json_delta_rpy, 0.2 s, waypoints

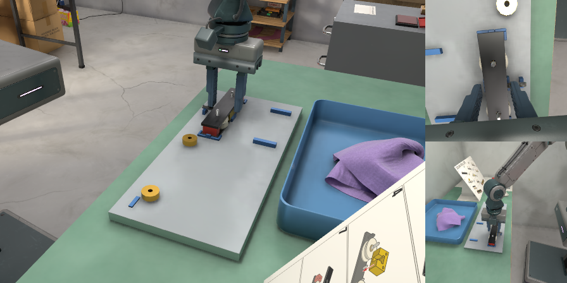R 535 273 50, 0 -1 -100, -99 -16 0, 40. Camera 844 -314 394, -41 73 -55, 86 51 3

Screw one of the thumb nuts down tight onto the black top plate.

{"arm": {"position": {"x": -0.6, "y": -1.1, "z": 6.8}, "grip": 0.42}}
